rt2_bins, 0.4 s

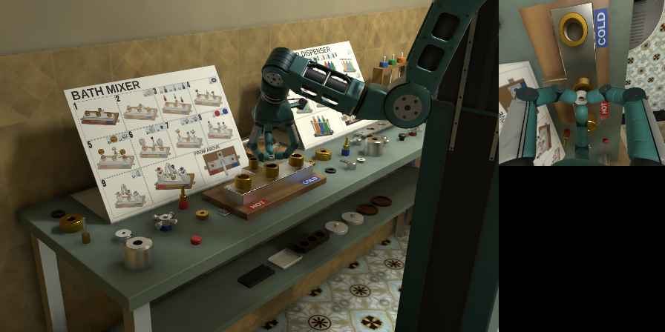R 199 -362 90, 0 -1 -100, 62 78 0, 17, tips 0 -17 136, 14 8 137, -14 8 136. Base. Camera 1042 366 526, -67 -64 -38, -69 72 1

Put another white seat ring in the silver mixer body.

0 129 128 126 127 129 128 251 128 128 128 129 128 127 128 128 127 128 128 128
